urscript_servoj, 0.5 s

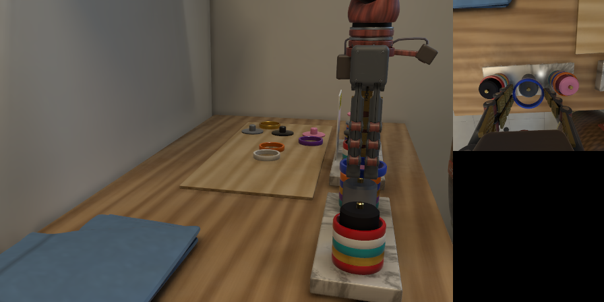R joints -36 10 38 101 0 31 41, 422 286 153, 0 0 -100, -10 -100 0, 71. Torso joints 316. Base. Camera 505 1030 372, 17 -95 -27, -98 -18 -1
servoj([-0.6273, 0.1704, 0.6690, 1.7647, 0.0079, 0.5342, 0.7205])
rq_move(118)
set_torso([0.316])
set_base([0.000, 0.000, 0.0000])

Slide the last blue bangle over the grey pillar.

servoj([-0.6262, 0.2445, 0.7097, 1.7312, 0.0096, 0.4534, 0.7175])
rq_move(137)
set_base([0.000, 0.000, -0.0001])
